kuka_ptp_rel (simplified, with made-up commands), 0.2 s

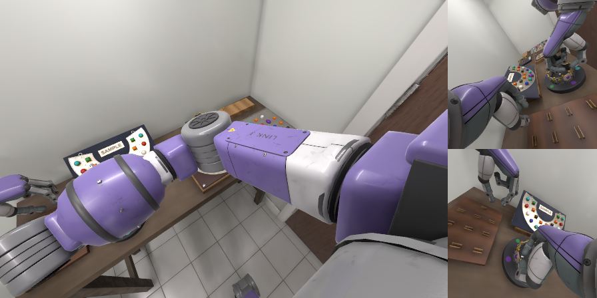R joints 90 -4 -94 96 33 -104 111, 408 138 46, -6 3 -100, 97 -25 -6, 3, tips 17 34 106, 18 60 108, 6 43 71, -10 40 64. L joints 83 58 -68 78 121 -56 -72, 538 244 74, 7 -19 -98, -31 93 -20, 16, tips 15 -31 124, 24 -61 125, 6 -62 125, -10 -40 66. Torso joints 431. Base. Head -34 52. Camera 149 -42 507, 51 -34 -79, -56 -83 0

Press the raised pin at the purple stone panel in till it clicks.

R: PTP_REL {A1 2.33, A2 3.37, A3 2.75, A4 4.57, A5 2.42, A6 -2.41, A7 -1.17}
R: GRIP(4.2)
R: SET_middle({middle_x 0.1, middle_y 0.2, middle_z 1.3})
L: PTP_REL {A1 -0.03, A2 -0.05, A3 -0.06, A4 0.03, A5 -0.07, A6 0.08, A7 0.07}
L: GRIP(15.6)
